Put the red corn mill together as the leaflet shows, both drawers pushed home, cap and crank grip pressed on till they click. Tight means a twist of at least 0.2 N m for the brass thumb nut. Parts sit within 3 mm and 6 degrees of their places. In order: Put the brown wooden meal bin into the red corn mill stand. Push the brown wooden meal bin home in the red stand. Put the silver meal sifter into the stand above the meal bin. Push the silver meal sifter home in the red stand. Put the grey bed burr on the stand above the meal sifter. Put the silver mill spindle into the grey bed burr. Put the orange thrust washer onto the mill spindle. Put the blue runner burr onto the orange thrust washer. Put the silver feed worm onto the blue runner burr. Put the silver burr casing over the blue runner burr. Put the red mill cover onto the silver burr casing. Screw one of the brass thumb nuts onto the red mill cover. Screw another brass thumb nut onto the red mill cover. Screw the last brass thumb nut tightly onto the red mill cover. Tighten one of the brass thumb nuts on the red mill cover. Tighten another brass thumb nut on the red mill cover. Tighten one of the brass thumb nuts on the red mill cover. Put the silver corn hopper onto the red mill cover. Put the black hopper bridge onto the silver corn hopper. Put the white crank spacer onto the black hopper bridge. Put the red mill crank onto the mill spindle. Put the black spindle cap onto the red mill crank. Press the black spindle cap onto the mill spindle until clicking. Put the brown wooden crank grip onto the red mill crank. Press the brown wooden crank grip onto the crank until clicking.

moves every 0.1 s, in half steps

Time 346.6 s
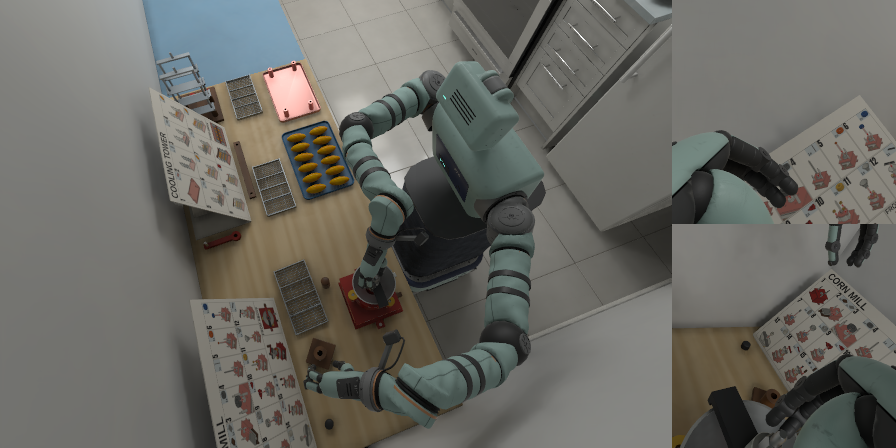C567 R518699298517597485436499423022t513521605i518555606m503556606e508680393 L490676249468591528593524526033t513483604i518439605m504438606e582685262

R502466504t500493500i500510500m500508500
R497476506
R493484507502498502500t500497500
R489492511
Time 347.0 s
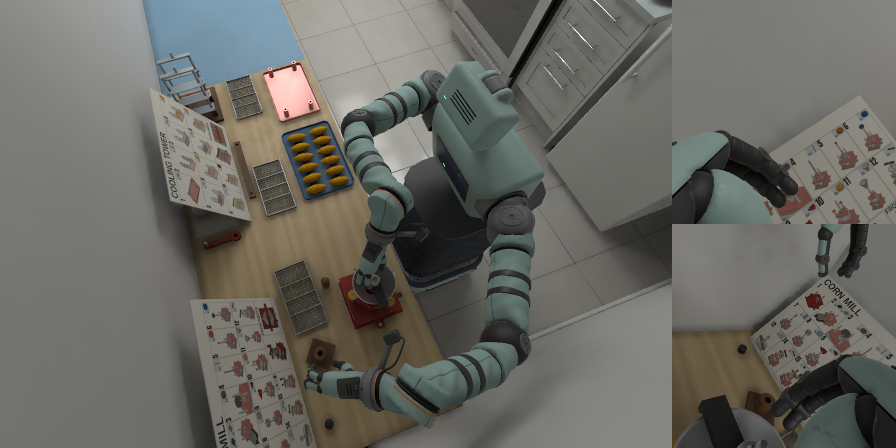C567 R517694299517598486437499422036t513515605i518564606m503563606e510677393 L490676249468591528593524526033t513483604i518439605m504438606e582685262

R484500514502498504500
R471510523503498506500i500499500
R454520533507496509500
R439528542509494511500
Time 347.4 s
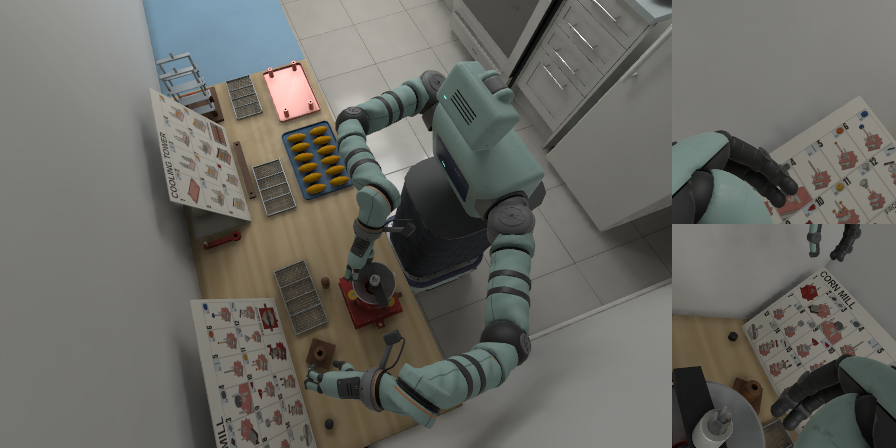C567 R508698304512599490439499421036t513515605i518564606m503563606e506679397 L490676249468591528593524526033t513483604i518439605m504438606e582685262

R428532548511492513500
R424536552512492515500
R422538552510492515500
R424540550510492515500
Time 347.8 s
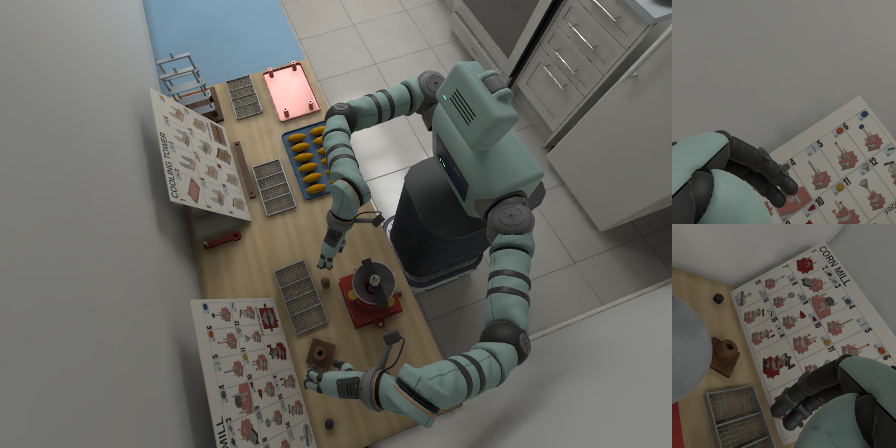C567 R490707315501600498444499417036t513515605i518563606m503563606e498685406 L490676249468591528593524526033t513483604i518439605m504438606e582685262

R426544550510494515500
R426546550510494515500
R426548550510492515500
R428550548510492517500
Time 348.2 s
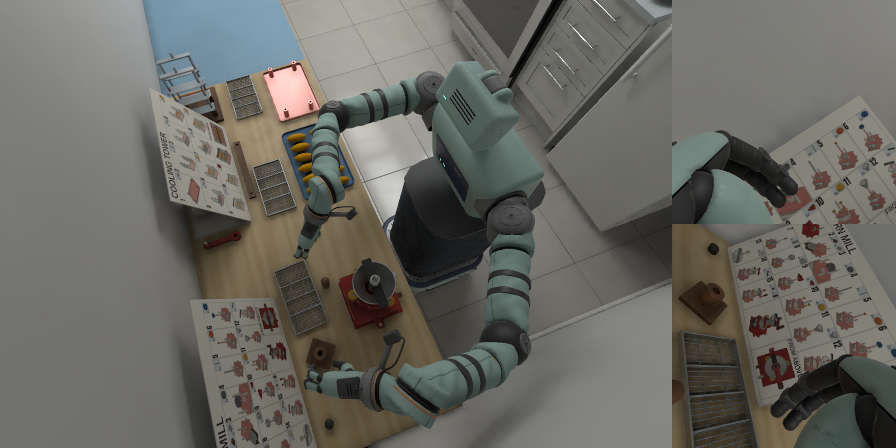C567 R473718326489599506449499414036t513515605i518563606m503563606e493692415 L490676249468591528593524526033t513483604i518439605m504438606e582685262

R430550547510492517500
R437546543508494515500
R445540538507494513500
R458530530507496509500
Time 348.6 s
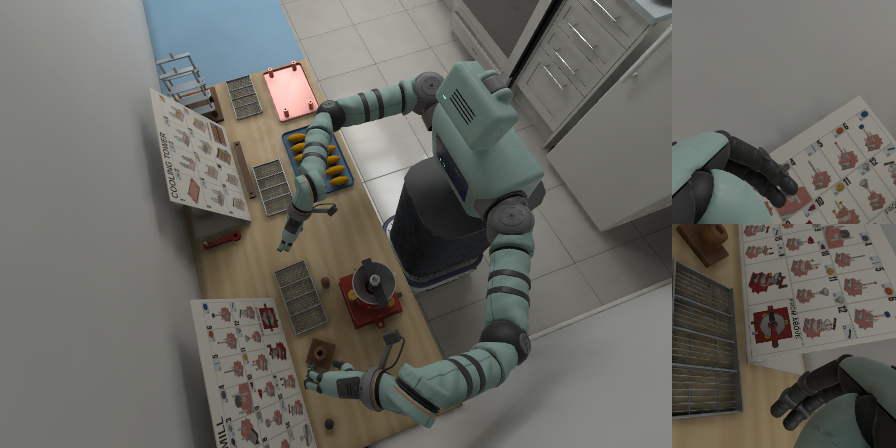C567 R459729334478597511454500411036t513515605i518563606m503563606e490700422 L490676249468591528593524526033t513483604i518439605m504438606e582685262

R471518523505498507500
R487508513
hold
hold
hold
